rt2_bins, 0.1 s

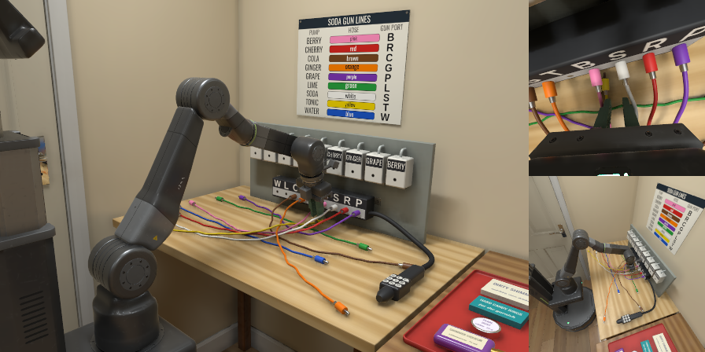R 688 -70 54, 30 5 -95, -14 -99 -10, 19. Base. Camera -368 -861 501, 70 68 -24, 70 -72 1

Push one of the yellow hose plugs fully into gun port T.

0 126 129 140 123 129 126 209 128 128 128
